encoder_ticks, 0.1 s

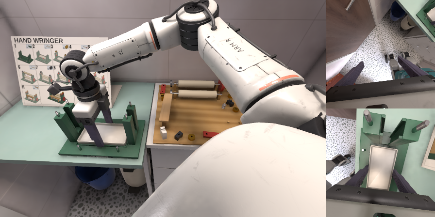R joints 107 31 -117 88 -74 73 12, 512 -169 911, 0 0 -100, 63 -77 0, 89. L joints -12 129 43 110 135 -98 42, 335 286 1176, 0 0 -100, 0 -100 0, 128. Torso joints 358. Base. Head -48 42. Camera 126 -62 1334, 50 -55 -67, -74 -67 0
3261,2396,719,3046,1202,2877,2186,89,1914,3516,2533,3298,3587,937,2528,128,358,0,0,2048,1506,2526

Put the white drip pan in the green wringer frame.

3261,2396,719,3046,1202,2877,2187,102,1915,3516,2533,3298,3586,937,2528,128,358,0,0,2048,1507,2526
